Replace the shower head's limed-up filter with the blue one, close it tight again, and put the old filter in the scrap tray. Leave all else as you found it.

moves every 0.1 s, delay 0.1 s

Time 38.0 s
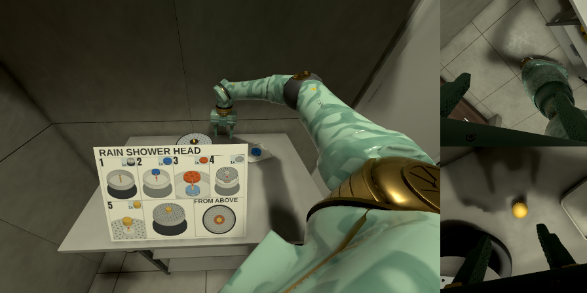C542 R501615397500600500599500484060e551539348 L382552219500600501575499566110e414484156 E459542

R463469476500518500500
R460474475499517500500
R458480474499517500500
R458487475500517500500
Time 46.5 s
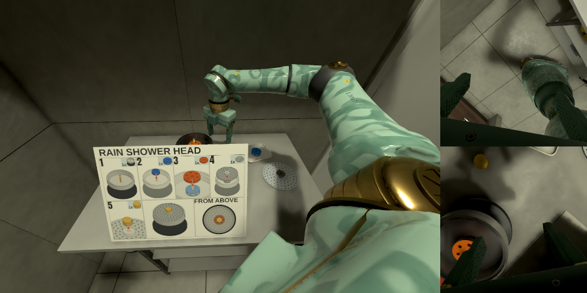C542 R495599373500600499580499440077e562535346 L382552219500600501575499566110e414484156 E459542

R451499512
R460505510
R471509507
R485508504
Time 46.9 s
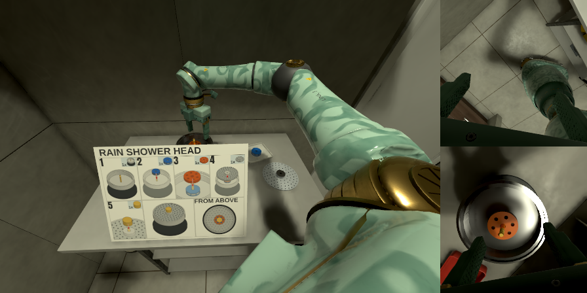C542 R475598377500600499580499440077e540535348 L382552219500600501575499566110e415484156 E459542

R496505502
hold
hold
hold
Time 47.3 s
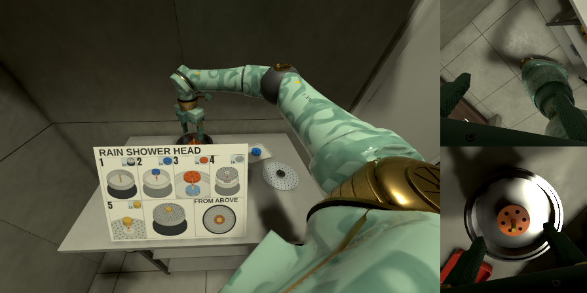C542 R471601378500600500580500440077e536536347 L382552219500600501575499566110e414484156 E459542

hold
R500512500
R500524500
R501530500
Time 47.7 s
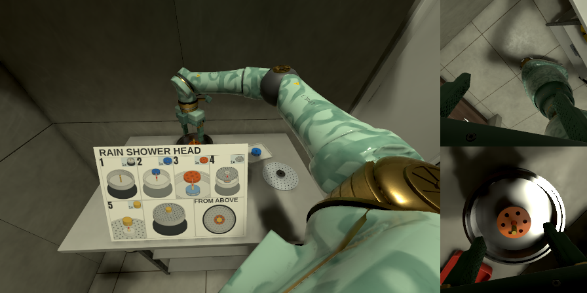C542 R471606379500600500580500440077e535539348 L382552219500600501575499566110e414484156 E459542

R501527500
R500520500
R500510500
R500504500
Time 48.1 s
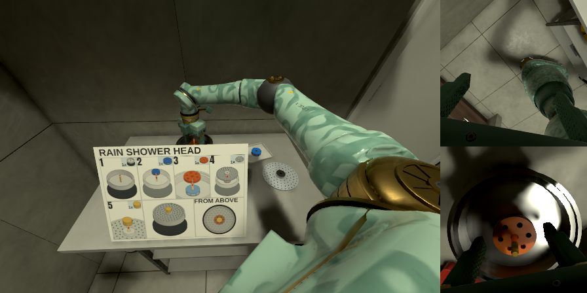C542 R471615379500600500580500440077e534544347 L382552219500600501575499566110e414484156 E459542

hold
hold
R501499500500500500465
hold
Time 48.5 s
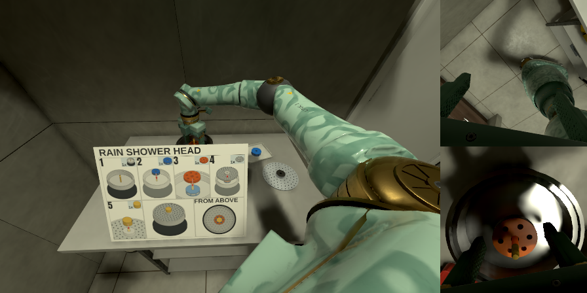C542 R471615379500600500580500440077e534544347 L382552219500600501575499566110e414484156 E459542

hold
hold
R500499499
R500495499
R500489500
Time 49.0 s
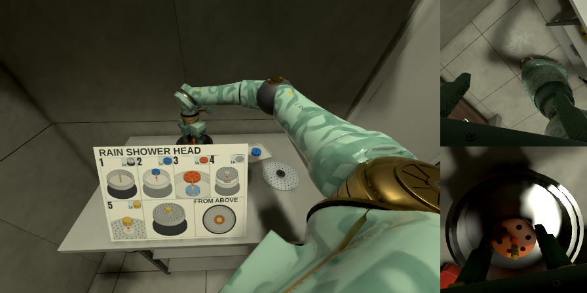C542 R471615379500600500580500440055e534544347 L382552219500600501575499566110e414484156 E459542

R500484500
R500480499
R500477499
R502475500
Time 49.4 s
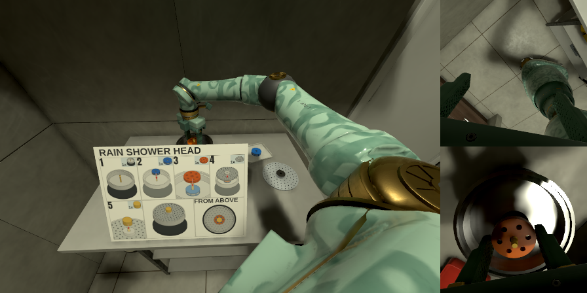C542 R471609379500600500580500440055e535540348 L382552219500600501575499566110e414484156 E459542

R511479502
R522485506
R537492510
R547497512
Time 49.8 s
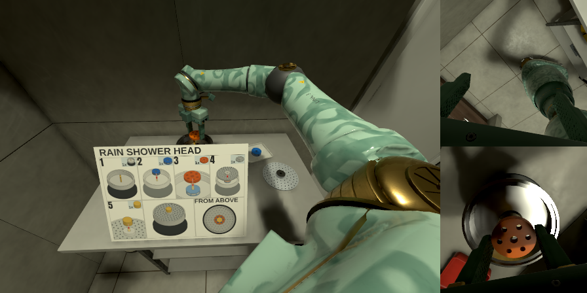C542 R475600380500600500580500440055e540536348 L382552219500600501575499566110e415484156 E459542

R552501513
R553503514
R553505514
R553506514
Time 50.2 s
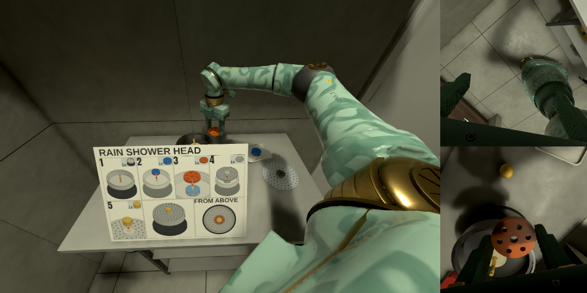C542 R496600386500600500580500440055e557536347 L382552219500600501575499566110e414484156 E459542

R552507514
R551508514500500500500
R551510514
R551511513
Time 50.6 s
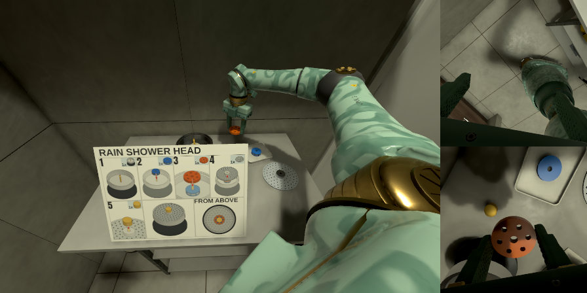C542 R518603392500600500580500440055e572538343 L382552219500600501575499566110e414484156 E459542

R551512513
R551514514
R550516514500500500500
R549517514
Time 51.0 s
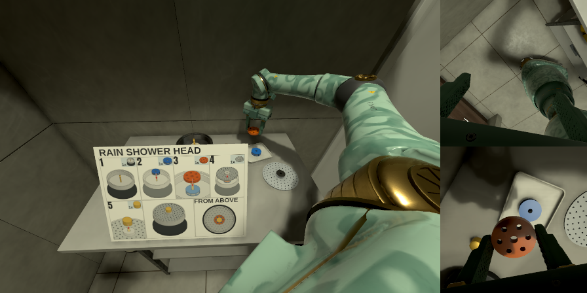C542 R543610399500600500580500440055e583541339 L382552219500600501575499566110e414484156 E459542

R548520513
R547523513
R545527512
R541531511
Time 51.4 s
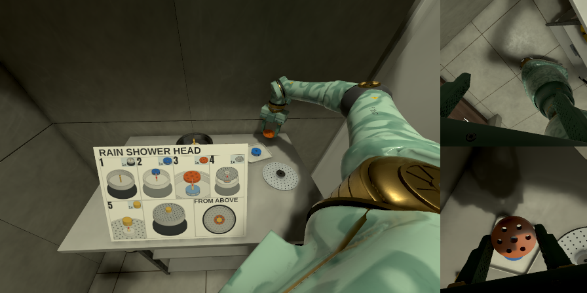C542 R561617403500600500580500440055e584544338 L382552219500600501575499566110e414484156 E459542

R530535509
R518535506501500500500
R508527503
R502518501
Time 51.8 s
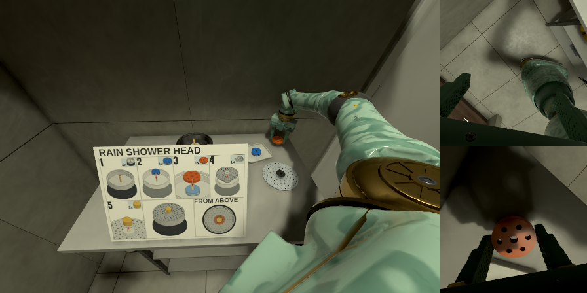C542 R575633407500600500580500440055e578552340 L382552219500600501575499566110e414484156 E459542

R499512500
R499509500
R500505500
hold
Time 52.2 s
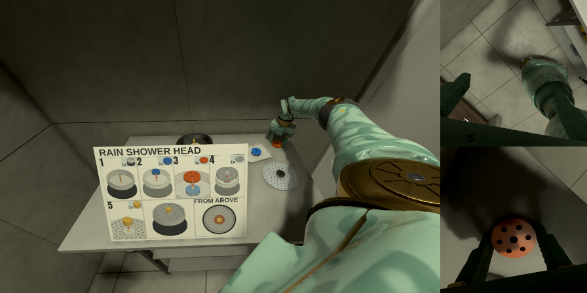C542 R576637408500600500580500440056e576554341 L382552219500600501575499566110e415484156 E459542

hold
R500502500
R500501500500500501521
R500500500
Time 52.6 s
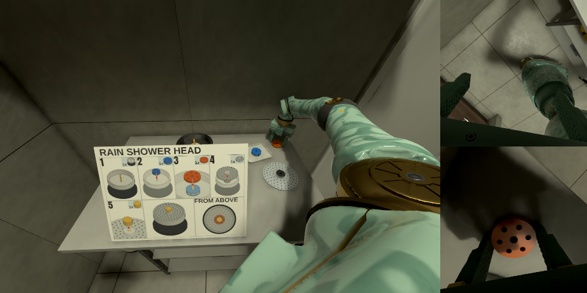C542 R576637408501600500580500440055e576554341 L382552219500600501575499566110e414484156 E459542

hold
hold
hold
R500496500
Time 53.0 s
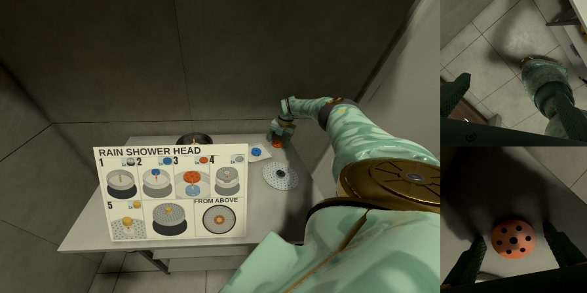C542 R575637407500600500580500440076e576554341 L382552219500600501575499566110e414484156 E459542

R500492500
R500488499
R500484498
R495475497
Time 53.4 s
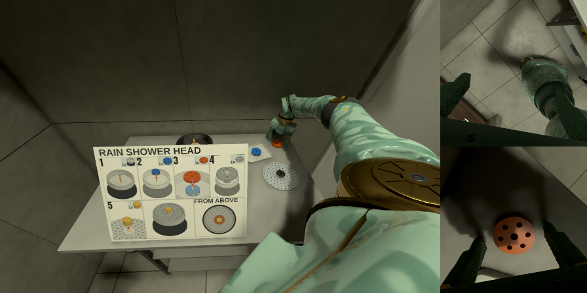C542 R575635407500600500580500440076e578552340 L382552219500600501575499566110e414484156 E459542

R487468496
R475464492
R464465489e510482495
R457470488500500499500
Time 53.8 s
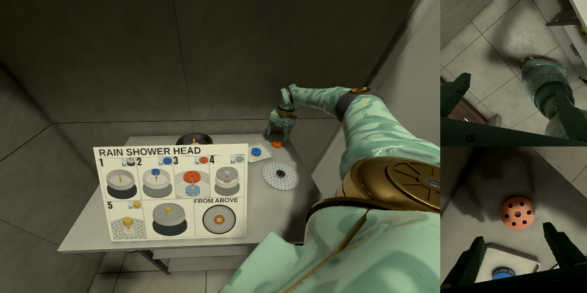C542 R569622406500600500580501440076e584546338 L382552219500600501575499566110e414484156 E459542

R453474487499500499492
R451478486
R451481486
R451483485
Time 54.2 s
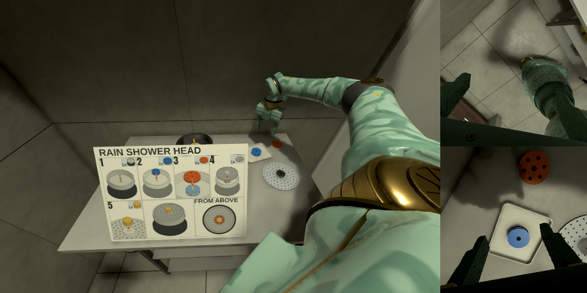C542 R550611400500600500580500440068e584541338 L382552219500600501575499566110e414484156 E459542

R450485485
R449486486500500500500
R449487486
R449488485
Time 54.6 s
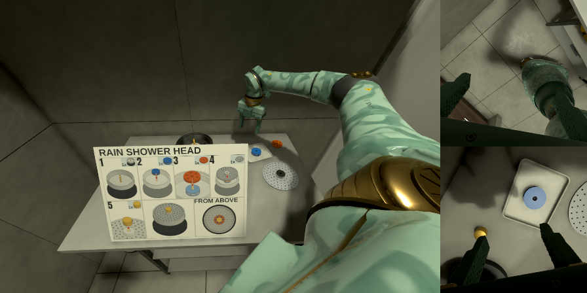C542 R528604394500600500580500440068e577538341 L382552219500600501575499566110e414484156 E459542

R449490485
R448491486
R448492486e464491508
R448493485e462494507
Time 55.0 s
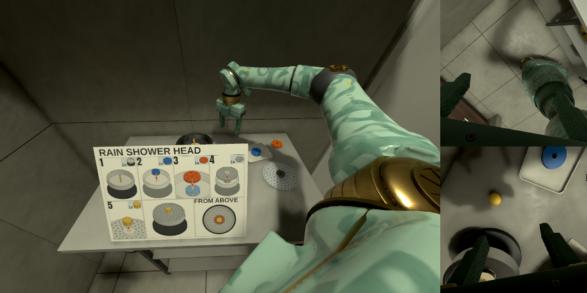C542 R504600388500600500580500440068e560535346 L382552219500600501575499566110e414483156 E459542

R448494485e461496505
R449498486
R450499487
R459504488
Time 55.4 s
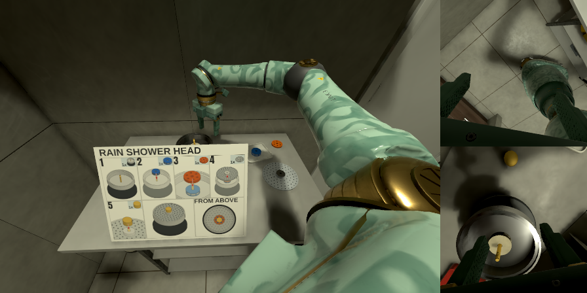C542 R484598382500600500580500440068e547534348 L382552219500600501575499566110e414484156 E459542

R471507491
R485507496
R496505499
hold
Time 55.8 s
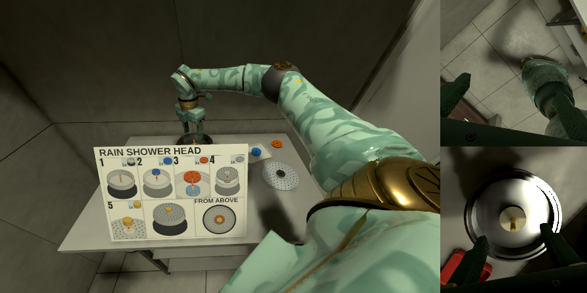C542 R471601379500600500580500440068e536536347 L382553219500600501575499566110e414484156 E459542

hold
R500499500
hold
R500501500
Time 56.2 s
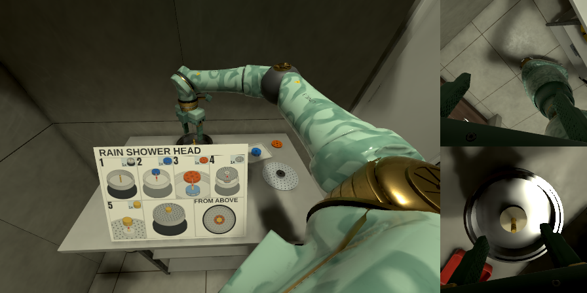C542 R471601379500600500580500440068e536536347 L382552219500600501575499566110e414484156 E459542

R501509500
R500519500
R500523500501500499500
R500524499
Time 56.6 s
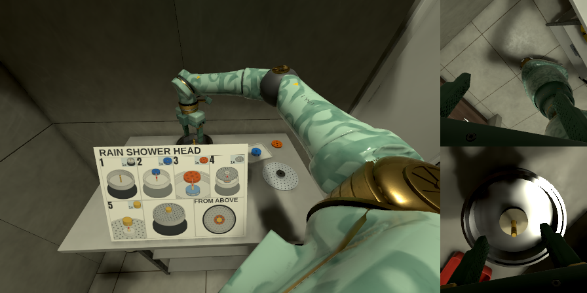C542 R471605379500600500580500440068e535538348 L382552219500600501575499566110e414484156 E459542

R500524500500500500500
R501522500
R501516500
R500509500
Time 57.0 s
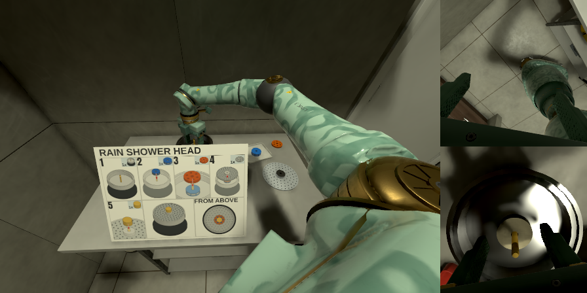C542 R471616379501600500580499440068e534544347 L382552219500600501575499566110e414484156 E459542

R500504499
hold
hold
R500499500500500500463
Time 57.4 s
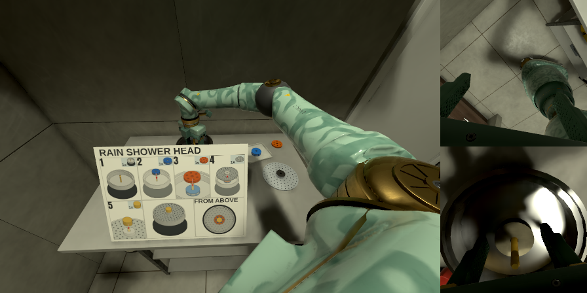C542 R471618378500600500580500440068e534545347 L382552219500600501575499566110e414484156 E459542

hold
hold
hold
R500499500
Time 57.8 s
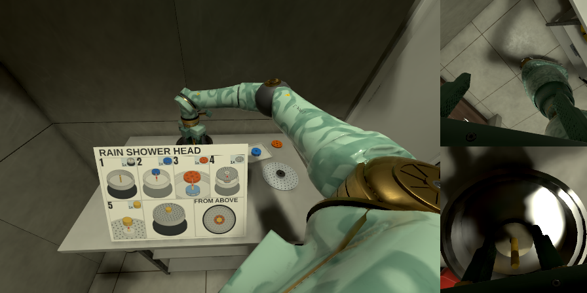C542 R471618379500600500580500440046e534545347 L382552219500600501575499566110e414484156 E459542

R500493500
R500486500
R500479500
R500474499
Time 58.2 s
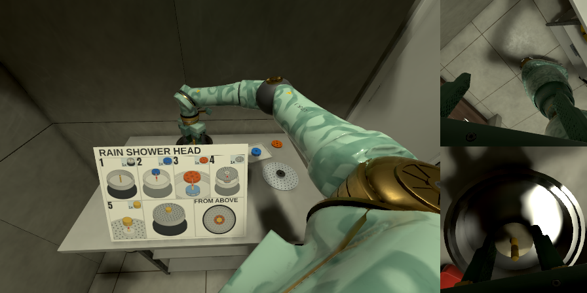C542 R471613379500600500580500440046e534542347 L382552219500600501575499566110e414484156 E459542

R500470499
R502468499
R511474498
R524482497
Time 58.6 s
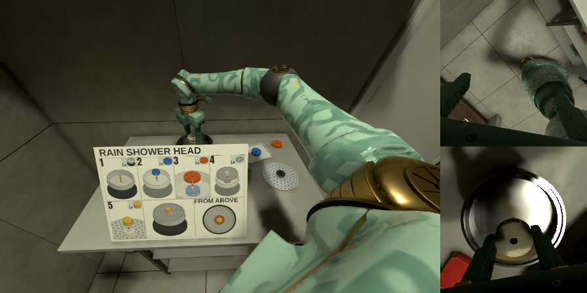C542 R471602378500600500580500440046e535537347 L382553219500600501575499566110e414484156 E459542

R539493495
R549502493
R553512492
R552520492
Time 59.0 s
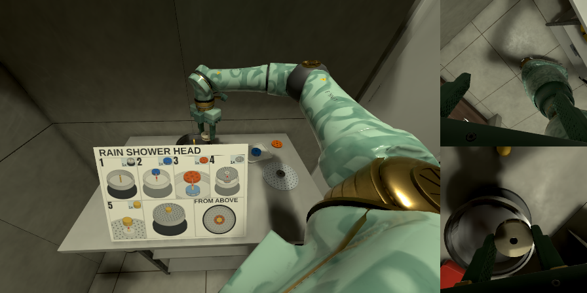C542 R488600376500600501580501440046e551535348 L382552219500600501575499566110e414484156 E459542

R547530493
R541537494
R533544496
R524547497
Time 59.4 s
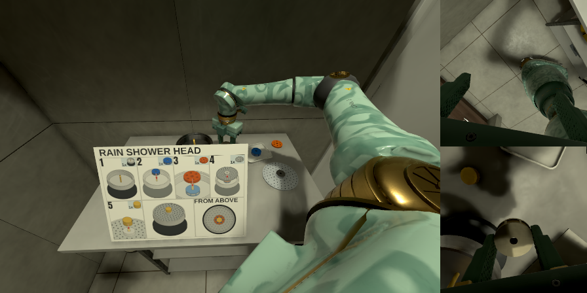C542 R508616374500600500580500440046e571542344 L382552219500600501575499566110e414484156 E459542

R515547498
R508542499
R503530500
R500518500
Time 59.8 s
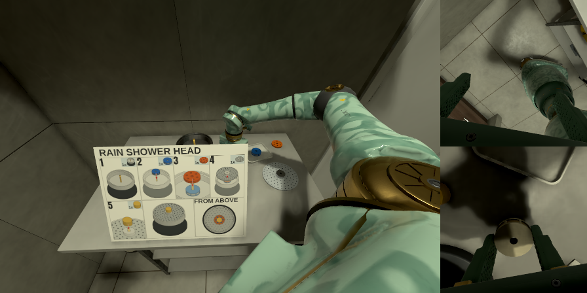C542 R513633373501600499580499440046e572547343 L382552219500600501575499566110e414484156 E459542

R500511500
R500509499
hold
hold
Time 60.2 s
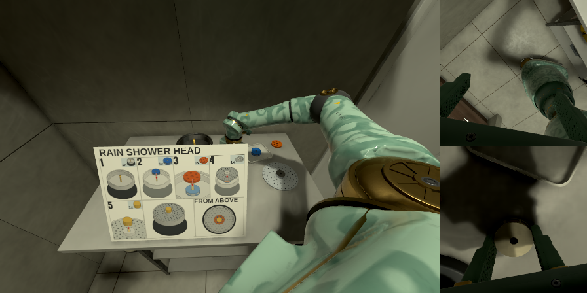C542 R513637373500600500580500440046e570550344 L382552219500600501575499566110e414484156 E459542

hold
R500502500
R500501500500500500522
R500500500
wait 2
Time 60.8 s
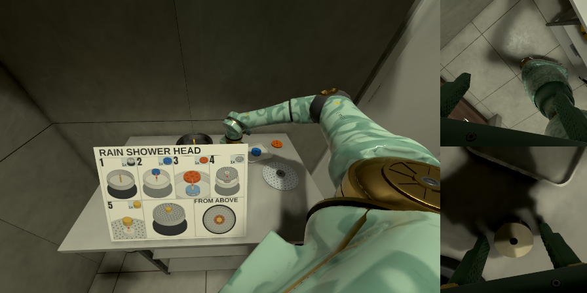C542 R513637373500600500580500440068e570550344 L382552219500600501575499566110e414484156 E459542

hold
R500496500
R500492500
R501488499
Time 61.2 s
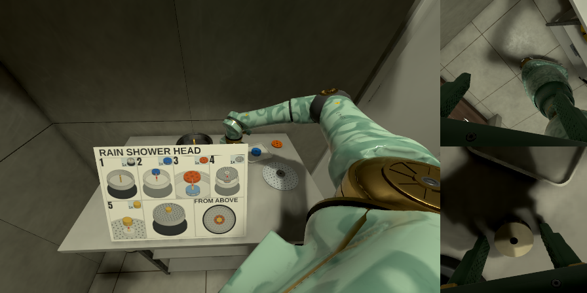C542 R513637373500600500580500440068e571549344 L382552219500600501575499566110e414484156 E459542

R502484499
R505477503
R511471506
R523472512
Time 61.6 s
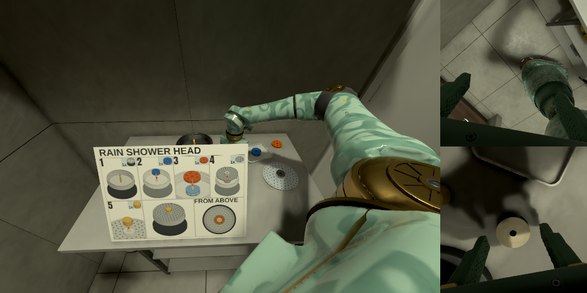C542 R514630374500600500580500440068e573547343 L382552219500600501575499566110e414484156 E459542

R533476519
R540484523
R542493524
R542503524500500500500
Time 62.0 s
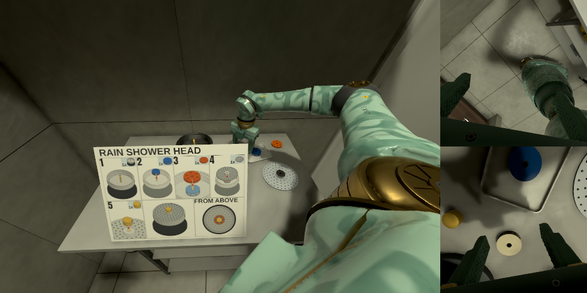C542 R526620381500600500580500440068e582543339 L382552219500600501575499566110e414484156 E459542

R538511522
R527517516500500500500
R515518509
R506512504
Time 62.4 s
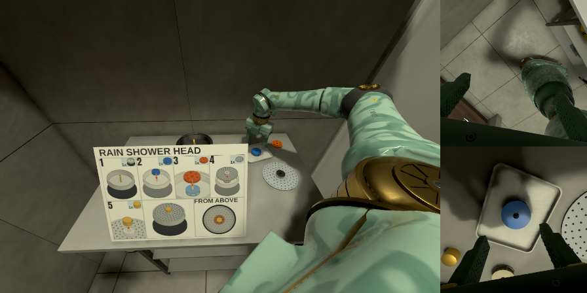C542 R542625390500600500580500440068e585545337 L382552219500600501575499566110e414484156 E459542

hold
hold
hold
R501507499
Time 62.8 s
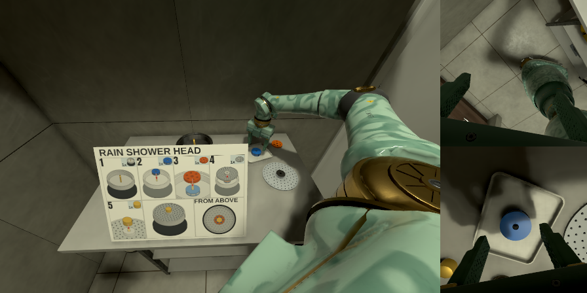C542 R543627391500600500580500440068e585546337 L382552219500600501575499566110e414484156 E459542

R503515499
R503519499
R501518499
R500513500
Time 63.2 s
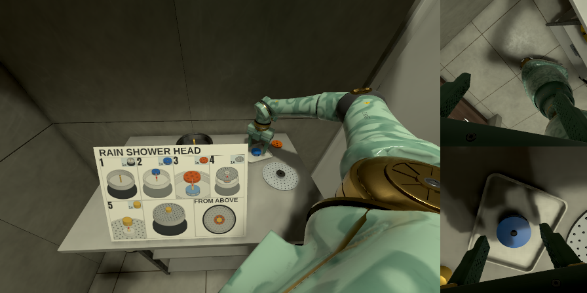C542 R544632390500600500580500440068e584547338 L382552219500600501575499566110e414484156 E459542

R499508500
R500504500
hold
hold
